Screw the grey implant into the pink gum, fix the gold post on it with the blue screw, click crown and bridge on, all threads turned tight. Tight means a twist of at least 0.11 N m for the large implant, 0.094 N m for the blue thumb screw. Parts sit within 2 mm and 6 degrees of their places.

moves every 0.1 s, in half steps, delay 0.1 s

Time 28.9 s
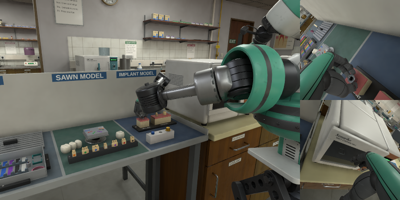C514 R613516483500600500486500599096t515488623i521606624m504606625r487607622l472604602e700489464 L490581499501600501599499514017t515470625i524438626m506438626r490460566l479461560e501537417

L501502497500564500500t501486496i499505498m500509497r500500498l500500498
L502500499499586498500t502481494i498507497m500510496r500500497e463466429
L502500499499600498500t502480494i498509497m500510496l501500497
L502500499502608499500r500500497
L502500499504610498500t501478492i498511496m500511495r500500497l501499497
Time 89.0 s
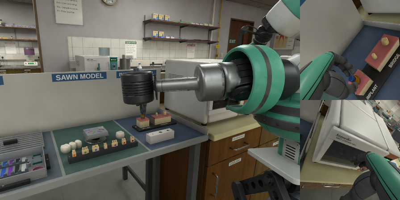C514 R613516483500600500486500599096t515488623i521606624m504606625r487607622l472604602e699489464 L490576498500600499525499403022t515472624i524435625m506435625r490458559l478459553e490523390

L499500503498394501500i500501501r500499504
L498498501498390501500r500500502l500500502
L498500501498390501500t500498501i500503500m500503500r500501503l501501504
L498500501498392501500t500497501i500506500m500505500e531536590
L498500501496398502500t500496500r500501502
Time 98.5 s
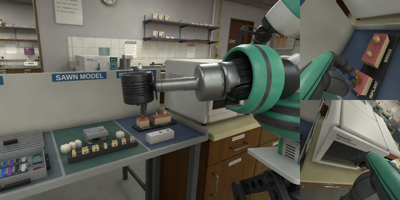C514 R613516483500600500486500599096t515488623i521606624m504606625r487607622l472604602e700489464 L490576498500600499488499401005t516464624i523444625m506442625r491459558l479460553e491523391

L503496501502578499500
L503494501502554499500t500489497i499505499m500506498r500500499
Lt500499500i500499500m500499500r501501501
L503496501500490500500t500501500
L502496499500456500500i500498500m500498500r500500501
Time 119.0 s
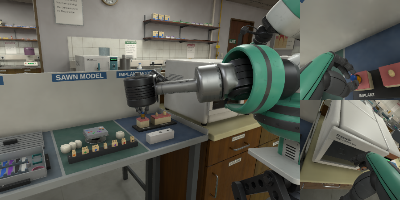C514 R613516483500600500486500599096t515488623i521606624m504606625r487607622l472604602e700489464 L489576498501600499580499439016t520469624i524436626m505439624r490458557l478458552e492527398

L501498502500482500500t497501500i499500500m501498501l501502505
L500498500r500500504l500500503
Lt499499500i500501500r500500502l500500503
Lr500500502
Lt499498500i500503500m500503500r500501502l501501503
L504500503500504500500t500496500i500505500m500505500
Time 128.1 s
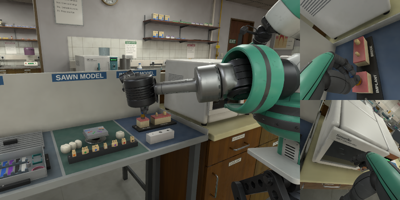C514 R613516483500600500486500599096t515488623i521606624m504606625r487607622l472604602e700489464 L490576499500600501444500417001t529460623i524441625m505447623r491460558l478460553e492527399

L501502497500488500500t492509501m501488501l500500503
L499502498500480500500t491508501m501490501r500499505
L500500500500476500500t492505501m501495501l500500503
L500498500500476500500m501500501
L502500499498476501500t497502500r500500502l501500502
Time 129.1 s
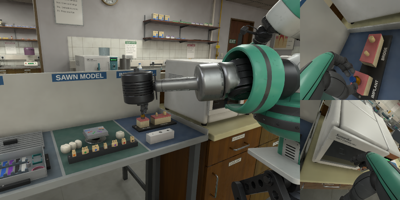C514 R613516483500600500486500599096t515488623i521606624m504606625r487607622l472604602e700489464 L490576498499600499491499400022t515472624i524435625m506435625r490460565l479460559e491523391

L501498502500400500500
L499500503500396500500
L497500504498392501500
L496498502498390501500
L498498501498390501500t500496500i500504500m500505500e527536585
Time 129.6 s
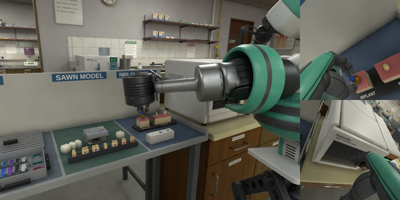C514 R613516483500600500486500599096t515488623i521606624m504606625r487607622l472604602e700489464 L490576499500600500570500428022t515472624i524435625m506435625r490460566l478461560e492526396

L498500501498394501500
L500500500497404499500i500504500m500505500
L502500499497418499500t499497500i500504500m500505500
L502500499497444499500t499497500i500504500m500505500
Lt500496500i500504500m500501500
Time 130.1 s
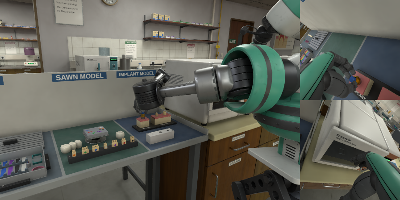C514 R613516483500600500486500599096t515488623i521606624m504606625r487607622l472604602e700489464 L489576499501600501600499505013t515468624i524439625m507441625r490460566l478461560e499534416

L502500499497496499500t500501500i500505500m500500499
Li500505500
Lt500501500i500505500
Lt501494499i499502499m500503499
Lt501487497i498504498m499506498r500500497l501499498
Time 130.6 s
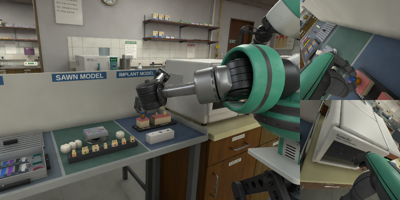C514 R613516483500600500486500599096t515488623i521606624m504606625r487607622l472604602e700489464 L489576499501600500599499515010t515468624i525445626m507441625r490460566l478461560e501535419

Lt501486496i498504497m499507497r500500498l501500498
L500500500500496500500t501492497i499501498m500503498
L499500498500492500500t500501500i500495500m500498500r500500501l500500501
L497498499500486500500t500506500i501491500m500494500r500500502
L497498499500484500500t500507501i500491501m500494501
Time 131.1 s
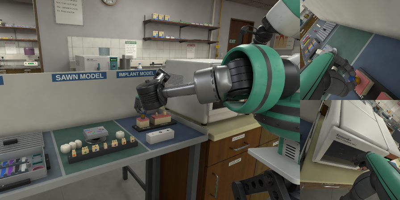C514 R613516483500600500486500599096t515488623i521606624m504606625r487607622l472604602e700489464 L490576499501600500598499518008t515465624i524444625m506440625r490460564l479461558e501535419

Lt500507500m500495500l500500501
Lt500503500m500498500
hold
Lt500499500
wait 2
L501500502501504502500t500495500i500505500m500505500
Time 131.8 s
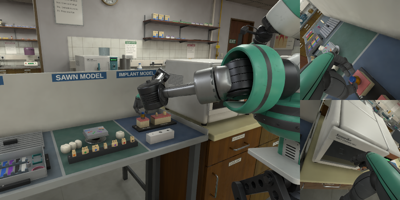C514 R613516483500600500486500599096t515488623i521606624m504606625r487607622l472604602e700489464 L489576499501600500597499524022t515472624i524435625m506434625r490460566l479461560e502535421

L501500502501508502500
L502500499501510502500i500506500m500505500
L502500499500512500500t500496500i500506500m500505500
L500500500500518500500t500496500i500506500m500505500
L500500500500526500500i500506500m500500499
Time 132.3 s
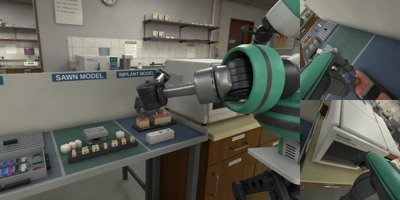C514 R613516483500600500486500599096t515488623i521606624m504606625r487607622l472604602e700489464 L490576499500600500599500517010t515467624i524442626m506440626r490460566l479461560e501535420

L502500499500530500500t500501500i500506500m500499500e483488475
L502500499500530500500t500494498i499503498m500504498
L500498500500530500500t501485495i498506497m500510497r500500498l500500498
L500498500500530500500t502480493i498507496m499512495r500500497l501500497
L501498497502530499500
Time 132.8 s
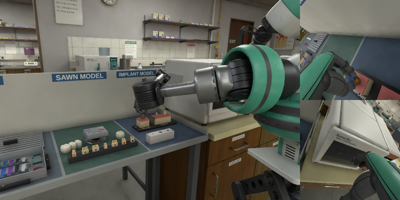C514 R613516483500600500486500599096t515488623i521606624m504606625r487607622l472604602e700489464 L490576499500600499600500491006t516465624i523447625m506441625r490460565l478461559e498533414

L502498499502530499500t500482493r500500497l501499497
L499498498500530500500r500500497
L499498498500530500500t499481492i498507497m500512494l500500498
L500498500500530500500t498482493i498506497m501511495r500500497l500500498
L500498500502530499500t498480492i498508497m500512494l500500498
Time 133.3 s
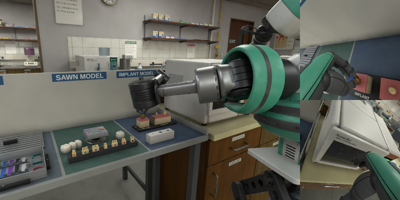C514 R613516483500600500486500599096t515488623i521606624m504606625r487607622l472604602e700489464 L490576499500600500594500466004t518463624i524447625m505442625r490460561l479460555e495531407

L499498498502530499500t497478491i498509496m500513494r500499497l500499498
L500498500502530499500t497476490l500499498
L500498500500530500500t496477490r500499498
L500498500500530500500r500499498l500499498
L500498500500530500500
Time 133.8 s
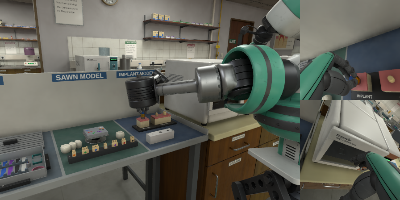C514 R613516483500600500486500599096t515488623i521606624m504606625r487607622l472604602e700489464 L490576499499600500581500441002t520463624i524448624m505443625r490459557l478459552e493528400

L500498500502530499500
L500498500502530499500t493478490r499498499
L500498500502530499500
L500498500500530500500
L500498500500530500500t491478490i497507497
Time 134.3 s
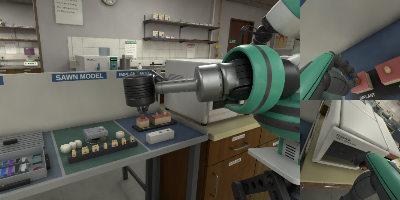C514 R613516483500600500486500599096t515488623i521606624m504606625r487607622l472604602e700489464 L490576499499600500565501424001t520462623i524449624m505443625r490457555l478458551e491526396

L500498500500530500500
L499498498501532497500
L497498499501532497500t490479490
L496496497500528500500
L496496497500518500500t489479491i499508497
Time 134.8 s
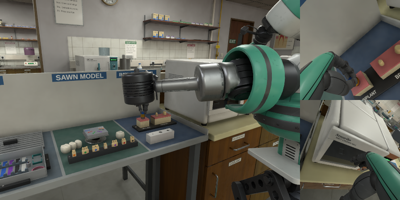C514 R614516483500600500486500599096t515488623i521606624m504606625r487607622l472604602e700489464 L490576499500600500542500409000t519461623i522450623m506443625r490457555l478458551e491524392

hold
hold
hold
L496498497500496500500t494485494i498505498m500510496
L499498498500490500500t496495498i499502499m500504498
L499498498500486500500t500501500i500499500m500499500
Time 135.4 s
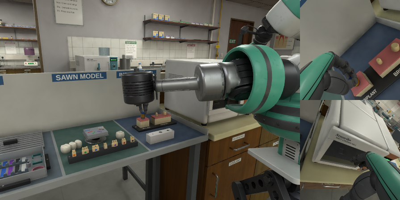C514 R613516483500600500486500599096t515488623i521606624m504606625r487607622l472604602e700489464 L490576499500600500539500408000t520461624i523451624m506442625r490457555l478458551e491523392

L502498499498480501500t500501500
L502498499498468501500t500502500i500498500m500498500
L502500499500456500500t499502500i500498500
L500500500500452500500t498506500i501492500m500495499r500501501l500501501e504506527
L500500500498456501500t497507500i501487501m500493499r500501502
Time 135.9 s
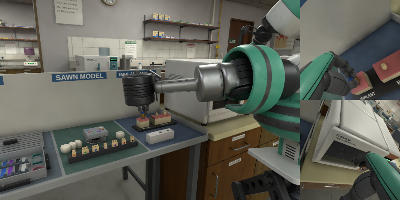C514 R613516483500600500486500599096t515488623i521606624m504606625r487607622l472604602e699489464 L490576499500600500561500421006t520464624i523448624m506439626r490457555l478458551e491525394

L500498500498472501500t497506500i501487501m500493499r500502506l500501504
Lt497504500i500492501m500498500r500501504l501501504
Lm500501500r500501507l501501506
hold
Lr500501505l501501504
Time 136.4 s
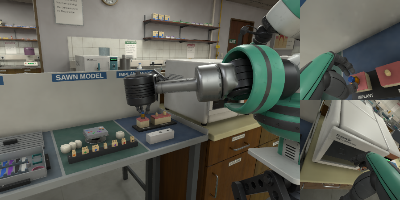C514 R613516483500600500486500599096t515488623i521606624m504606625r487607622l472604602e700489464 L490576499500600500573500432022t516472624i524435625m506434625r490459563l478460556e492526398

L499500498500502500500t499495500i500504500m501504500
L496500497500506500500t499496500
L496500496502510499500t499496500m500504500
L496500497502510499500t500497500i500504500m500504500
L499500498500514500500t500497500i500504500m500504500
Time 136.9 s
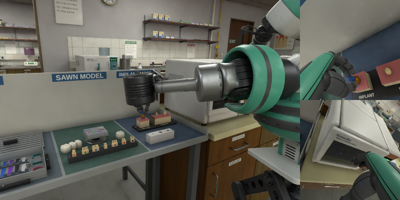C514 R613516483500600500486500599096t515488623i521606624m504606625r487607622l472604602e700489464 L490576499500600500570500429014t515468624i524438625m506438625r490460566l479461559e492526397

L500498500500522500500t500497500i500504500m500504500
L500498500500528500500t500501500i500504500m500500501
L500498500500530500500i500504500m500499500
L502498499500530500500i500504500
L502500499502530499500t500499500i499500500m500502499
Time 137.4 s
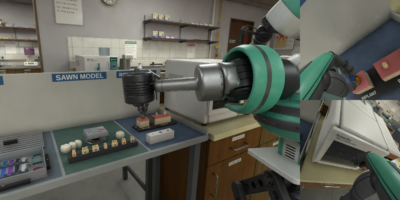C514 R613516483500600500486500599096t515488623i521606624m504606625r487607622l472604602e700489464 L490576499500600500554500416011t515467624i524444625m506439626r490460566l479461559e491524394

L501500497502530499500t501491498i499503499m500506498r500500499l500500499
L499500498500530500500t501486496i498505498m499508497r500500497l500500497
L500498500500530500500l501500497
L500498500500530500500t501486495i499506497m499508496r500500497
L500498500502530499500t500484494i499507497m500509496r500500497l501499497
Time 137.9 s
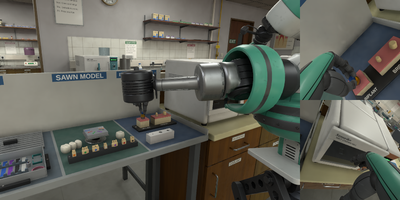C514 R613516483500600500486500599096t515488623i521606624m504606625r487607622l472604602e700489464 L490576499500600500530500405006t516465624i523446625m506441625r490460563l479461557e490522391

L500498500502530499500t500483494m500510496
L500498500500530500500t499482493r500500497
L500498500500530500500i498507497r500499497l500500498
L500498500500530500500l500500498
L500498500502530499500t497485494i498506497m500508496r500499497
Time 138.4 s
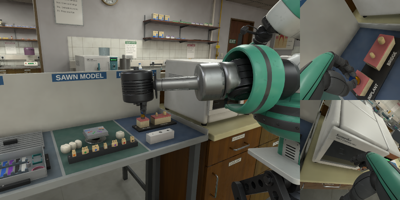C514 R613516483500600500486500599096t515488623i521606624m504606625r487607622l472604602e700489464 L490576498500600500502500400004t518464624i523446625m506443625r490459559l479460553e490522390

L500498500500530500500
L500498500500530500500t495485494r500499498l500499499
L501496502500532500500t495483493i499509497m500508496
L500496500500532500500t495480492i498510496m500509495r500499499
L500496500500530500500t495478491m500511495r500499499l500499499
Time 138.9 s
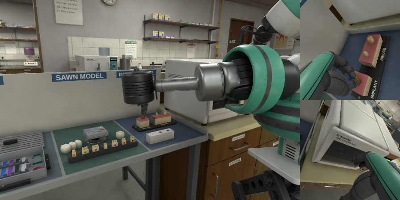C514 R613516483500600500486500599096t515488623i521606624m504606625r487607622l472604602e700489464 L490576498500600499479500402003t519464624i523448624m506443625r490458557l478459552e491523392

L498498501502530499500
L498498501502530499500t494478490r499499499
L498496501501530502500t493478490i499507497
L498496501501530502500
L498496501500532500500t491479491
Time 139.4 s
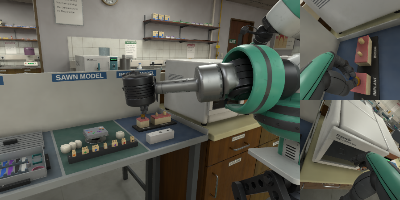C514 R613516483500600500486500599096t515488623i521606624m504606625r487607622l472604602e700489464 L490576498500600500452500412002t521462623i523447624m506443625r490457556l478459551e492526397

L498498501500526500500
Lt489480491
Lt489480491i499504498m499511494
hold
Lt488480491
Lt494486494i499503499m500509495
L498498501500496500500t497495498i500501500m500503499
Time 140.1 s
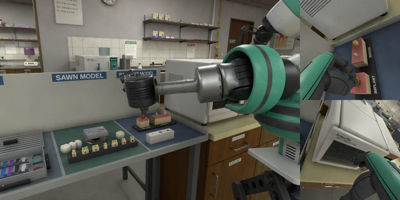C514 R613516483500600500486500599096t515488623i521606624m504606625r487607622l472604602e700489464 L490576498500600500442500418000t520461623i523449623m505443625r489457556l478459551e492528399

L498498501500490500500t500501500i500499500m501500500
L500498500500486500500t500501500i500499500m500499500
L501498497498478501500t499502500i500497500m500498500
L501500497498460501500t499502500i500497500m500498500
L501500497498440501500t498506500i501492501m500494500r500501501l500501501
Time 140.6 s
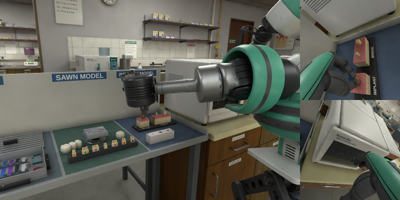C514 R613516483500600500486500599096t515488623i521606624m504606625r487607622l472604602e700489464 L490576498500600500453500412005t521464623i523447623m505440625r489457556l478459551e492526397

L501500497498422501500t497506501i501491502m500494500r500501502
L501500497500412500500t496505501i501491502m501495500r500502506l500501504
L502500499500406500500m501498500r500501504
L503502501499402498500t497502500i500497500l501501506
L501500502500408500500m500501500r500500505l501500503
